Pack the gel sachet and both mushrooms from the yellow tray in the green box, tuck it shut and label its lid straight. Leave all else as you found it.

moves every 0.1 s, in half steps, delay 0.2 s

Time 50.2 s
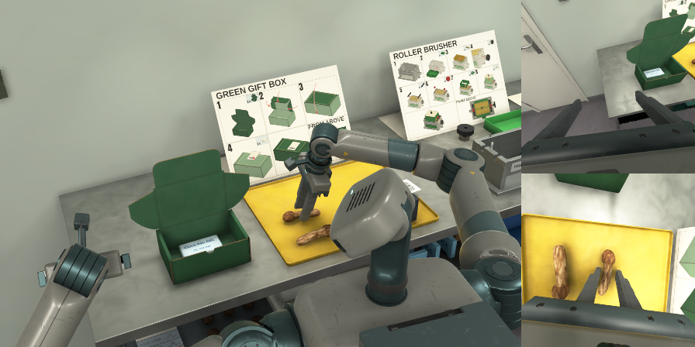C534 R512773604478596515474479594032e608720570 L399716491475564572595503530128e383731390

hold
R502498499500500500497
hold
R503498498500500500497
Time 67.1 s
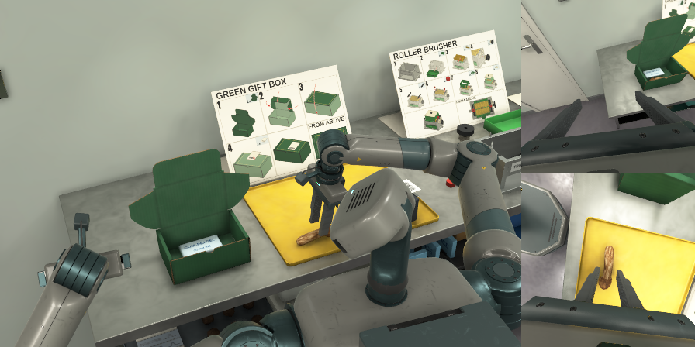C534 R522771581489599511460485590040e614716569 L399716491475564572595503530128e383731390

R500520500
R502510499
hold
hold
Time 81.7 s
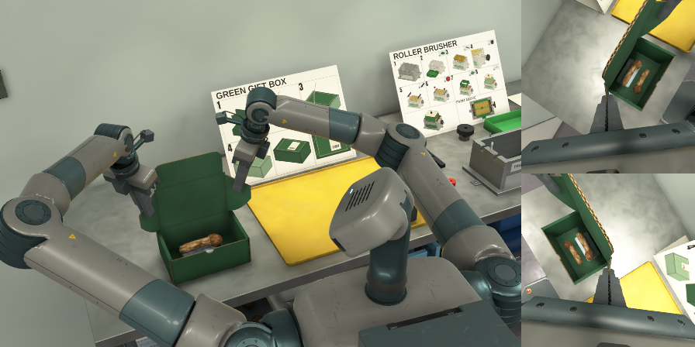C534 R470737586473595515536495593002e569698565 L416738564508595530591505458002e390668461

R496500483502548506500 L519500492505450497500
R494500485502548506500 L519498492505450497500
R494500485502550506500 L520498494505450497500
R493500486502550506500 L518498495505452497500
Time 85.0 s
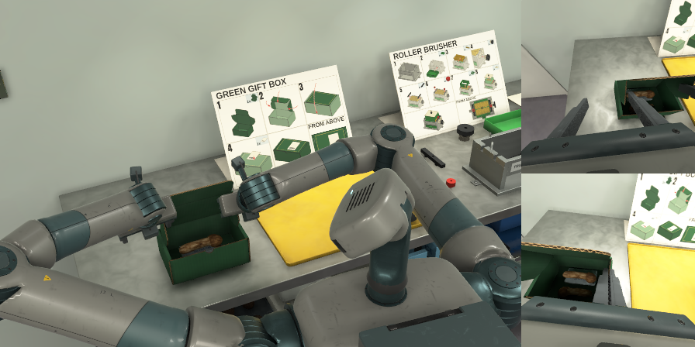C534 R468745573473567569594502534002e563698563 L414734544486578561592487538115e384670428

R506514491520500511500 L484500565477510463500
R506514491521500510500e488504496 L508502568478512462500
R506514491518500509500e485492493 L545510564479512463500
R506512491517500507500e484484491 L572518557481512462500
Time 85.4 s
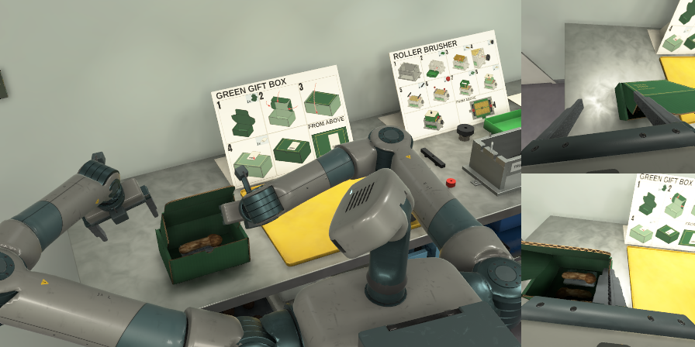C534 R469746572470559575594503535002e562699563 L407735552506586551590473535120e384669437

R504510492512500506500e487482492 L595524549480510465500
Re490482492 L603528543483510468500
R503502498501500502500 L598532532487508478500
R503500498 L585534521493504486500
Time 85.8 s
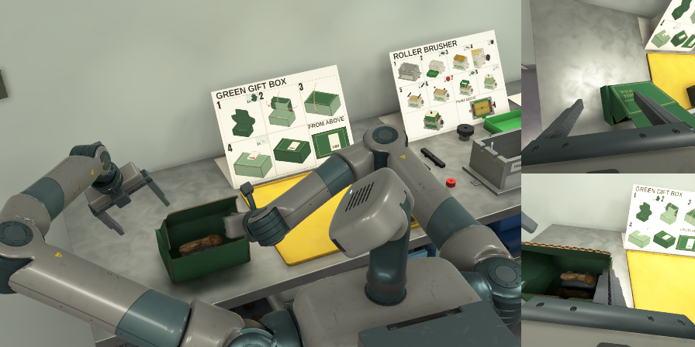C534 R469749571468549581594503535002e560696562 L420739563530588537584457533120e387669454

L567536512
L548538506
L530536501
L516532499
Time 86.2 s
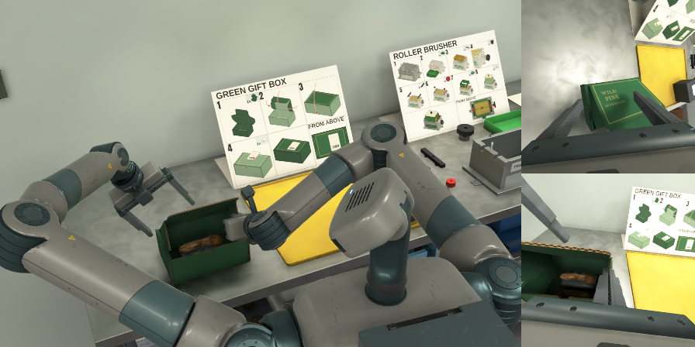C534 R469749571468549581594503535002e559695562 L431744566536587534582453534120e389669462

L508524497
R503500498498500501518 L505516497
hold
hold
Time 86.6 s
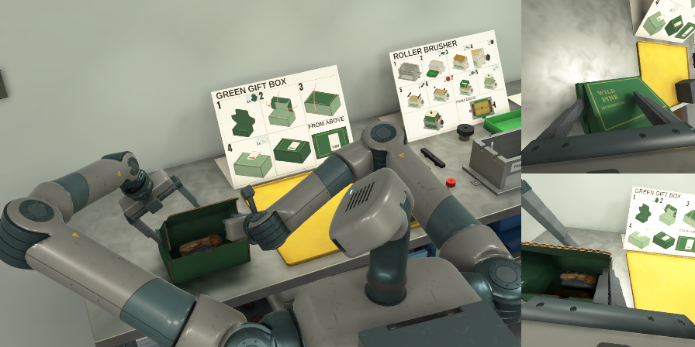C534 R469749571468549581594503535007e559695562 L434749566536587534581453534120e389670463

hold
R502496499
R505492489e497484495
R511484478e493466490
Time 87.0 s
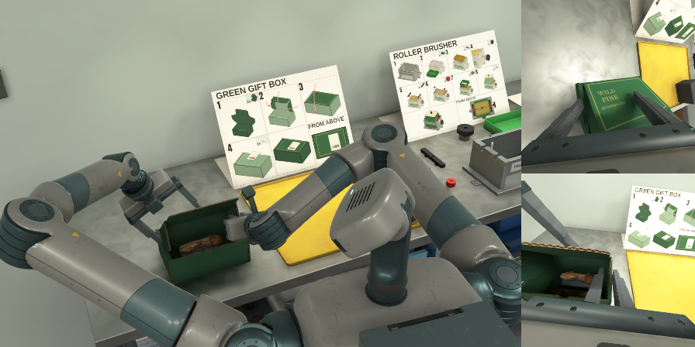C534 R469749571468549581594504535020e560695562 L434749566536587534582453534120e389669463

R516472457e487444482 Le495516506
R519460440499500498500e482422471
R515448424495500496500e475410461
R504436414491500494500e470416457
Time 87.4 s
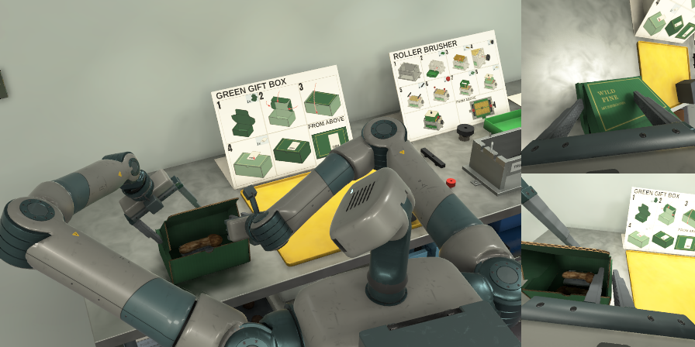C534 R471746567468549581594504535020e558687559 L434749566536587534582453534120e389670463

R485426408485498493500e468430457
R465422407480498489497e463428450
R446422416478496489500e455438446
R429426425476496487497e450448445
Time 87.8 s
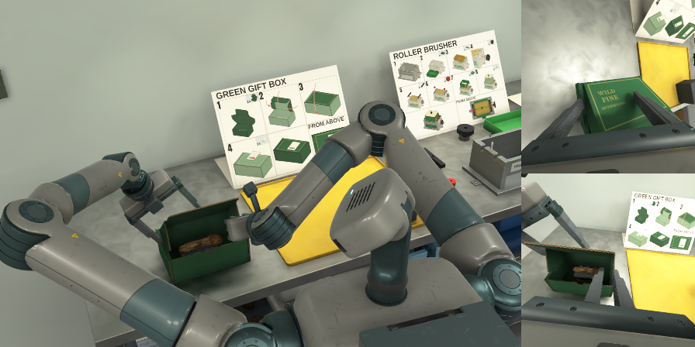C534 R470734551469556577593502536017e553673552 L434749566536587534582453534119e389670463

R416434442478496489500
R408442459482496491497
R414454482487498495500
R425466501492498496497
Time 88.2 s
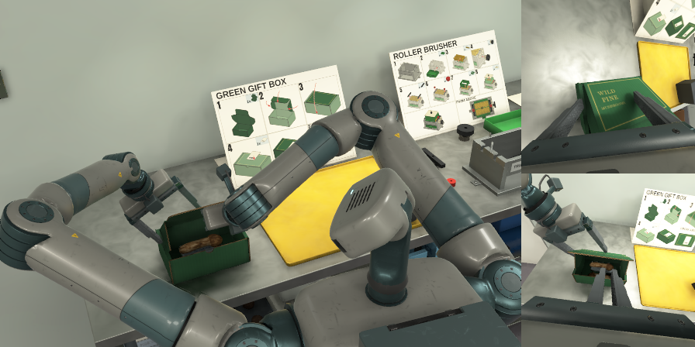C534 R458724541472567569593500537011e544666542 L434749566536587534582453534120e389670463

R445478512
R463488513498498501497
R481492511
R493496505
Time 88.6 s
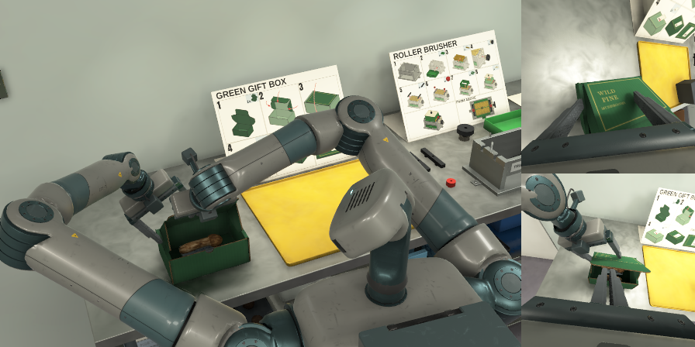C534 R445718541474571565593499538000e537666538 L434749566536587534582453534119e389670463

hold
hold
R499504503
R497508507 L502510496501502497500
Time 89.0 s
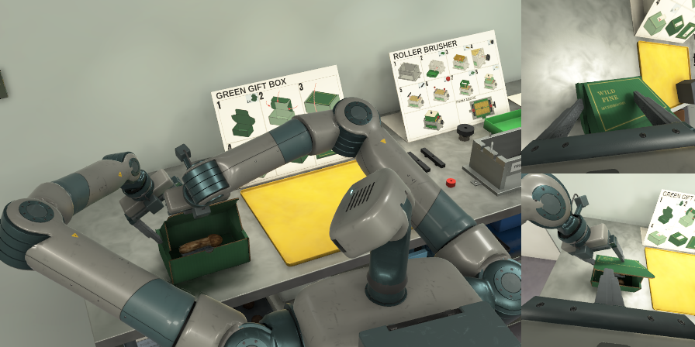C534 R444718541473571565592500538000e537667538 L434749566536587534582453534119e389670463

R494516512500502500500
R492520513 L502512496
R492522510
R496522508 L503514498
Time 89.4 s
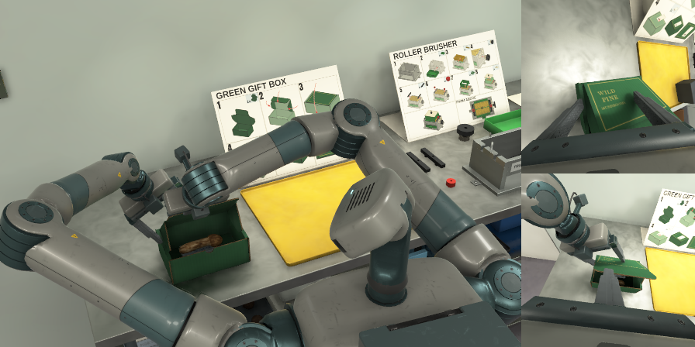C534 R443720543473571565593500537000e536668538 L434749566536587534582453533119e389670463

R501522502
R504528495
R505536494
R506544491
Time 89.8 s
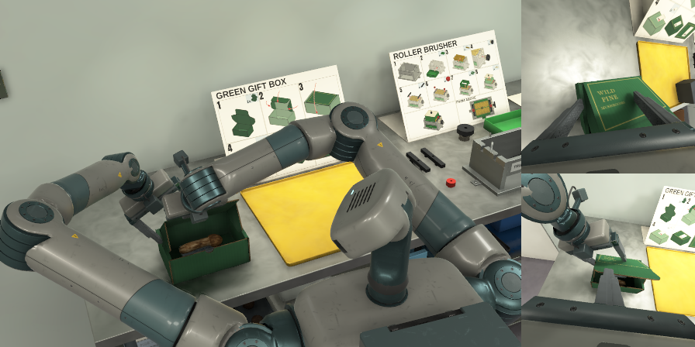C534 R443724543473571566593500537000e535670539 L434749566536587534582453533119e389670464

R506552491 L502514496499500496500
R504558492
R503564498
R499566506
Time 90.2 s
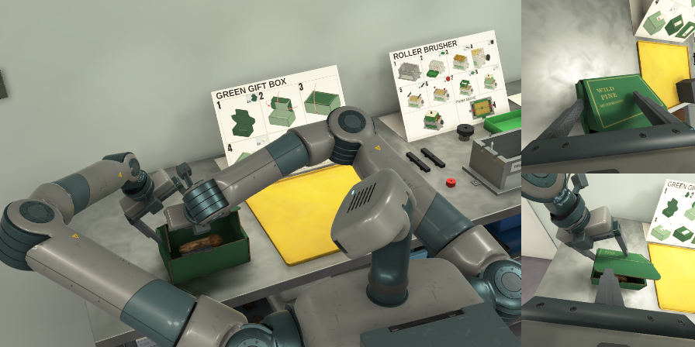C534 R444732540474571566593500537000e534673539 L434749566536587535582453533119e389671464

R494566516
R491560526
R488548532
R487538538
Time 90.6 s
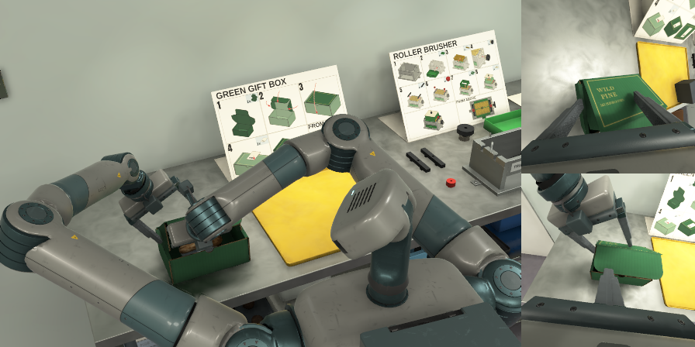C534 R443741541474571565593500537000e532679541 L434749567537586535581452533120e389671463

R490524534
R492512527 L504514495
R497504517
hold
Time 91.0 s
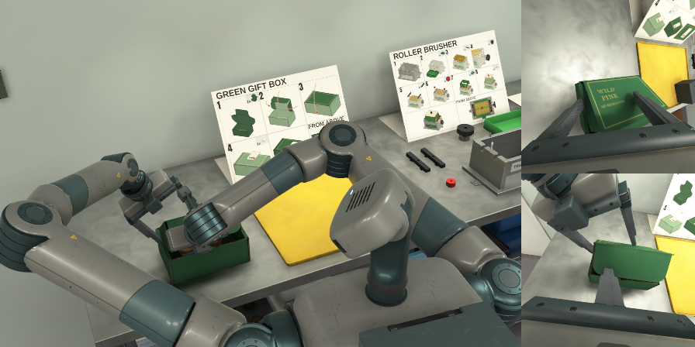C534 R441747546474571565593500537000e532683542 L434749567536586535581452533119e389671463

hold
hold
R500500507
R499502513
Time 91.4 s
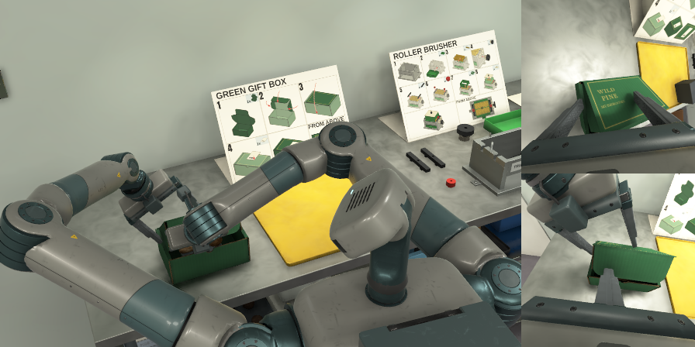C534 R441747547473571565593500537000e532683543 L434749567536586535581452533119e389671463

R495504518
R495508521 L504516495498502501500
R495510518 L505518497495502506500
R499512513 L508522497492502513500
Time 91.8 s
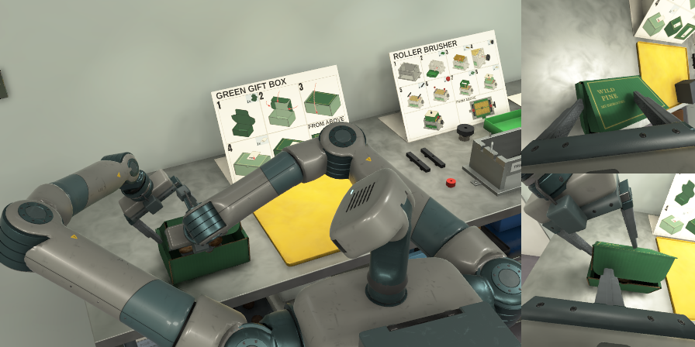C534 R440748549474571565593500537000e532684543 L434749567536587535582453533119e389670463

R502514503 L509526499491500518500
R505516497 L509526499490500521500
R504516492 L508526497490500521500
R506516491 L508526497491502518500
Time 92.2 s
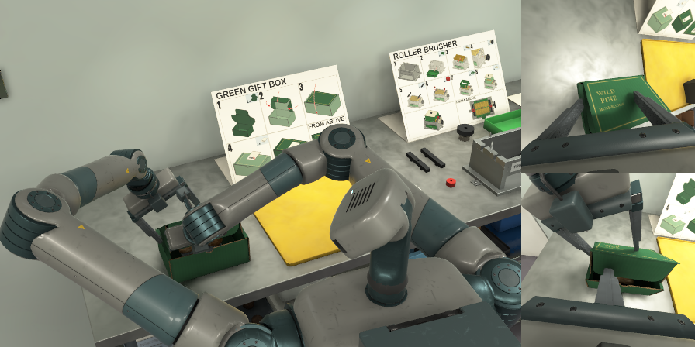C534 R440750549474571565593500537000e532685543 L435750567527591531586462535119e394665468

R506512488 L508526497491502516500
R507508485 L507524495493502515500
R511498478 L505524497493500515500e523492533
R517486469 L505524497491500516500e520498532
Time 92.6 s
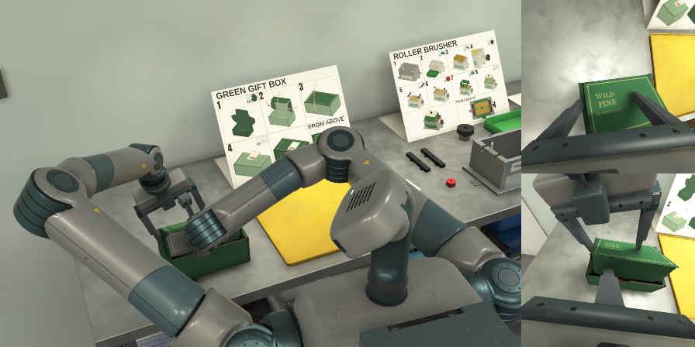C534 R441753547473571565593500537000e531687543 L435752567517595527590474536120e400659473

R525472458 L505526497491500516500e517502535
R531462454 L505526497491500516500e517504535
R536458458 L505526497491500516500e517506535
R536462468 L505526497491498516500e517508535
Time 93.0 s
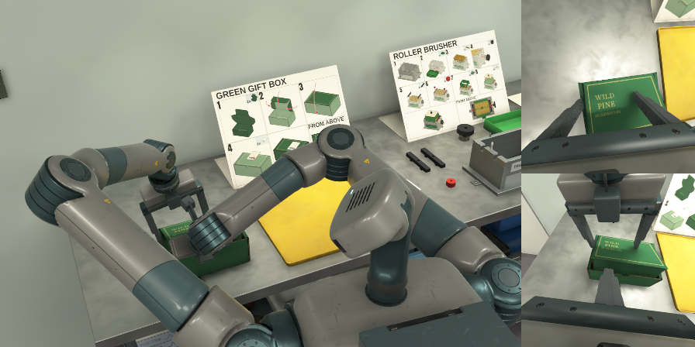C534 R444749541473571565593500537000e532684542 L436754567507597522592485537120e404657478

R528470478 L505524497493498515500e516510533
R520480486 L505524497494498512500e512512531
L505522497496498508500e504516524
L503520498496498505500e496520519
